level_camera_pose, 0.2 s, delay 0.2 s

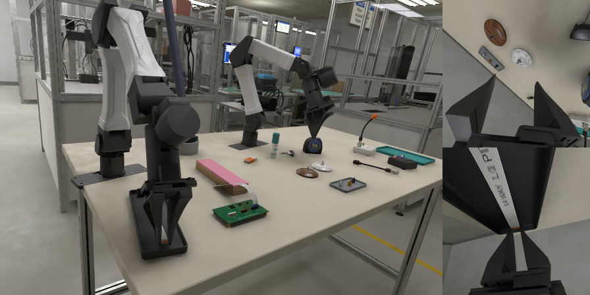R -71 309 431, 21 81 -54, 93 1 37, 15. L 352 217 991, 32 81 -49, 36 37 85, 75. Camera 330, 3 29 96, 100 -10 0
R482577358521581446593501537015 L588554498532581451536537585075

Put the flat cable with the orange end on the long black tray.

R482577358521581446593501537032
